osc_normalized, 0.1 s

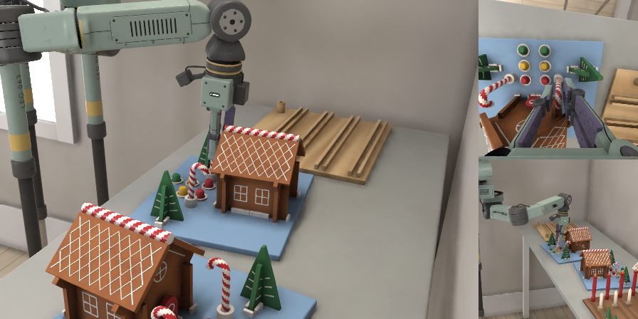R 615 -163 82, -7 2 -100, -12 99 2, 19. Base. Camera 1005 -1017 474, -34 85 -40, 92 39 3

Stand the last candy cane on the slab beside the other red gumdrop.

[0.000, 0.000, 0.028, 0.000, 0.000, 0.000, 0.69, 0.000, 0.000, 0.000]
